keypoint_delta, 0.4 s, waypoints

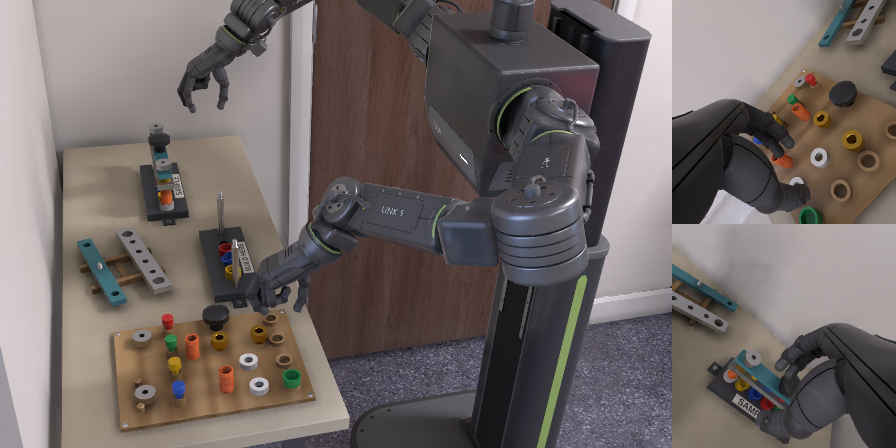R -218 641 1429, 0 100 0, -96 0 -27, 40, tips 13 13 104, 20 66 105, 5 66 105, -9 34 55, -18 32 50. L -48 741 951, 0 100 0, 100 0 8, 35, tips 12 -15 105, 20 -64 106, 6 -63 105, -8 -34 55, -18 -33 50. Base. Camera 856, 2 53 85, 100 -4 0

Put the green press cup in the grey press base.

R500500500504500501496499499t500500500i500500500m500500500r500500500l501500500 L519550452507500501498501498t500500500i500500500r500500499l500500500 B500500500
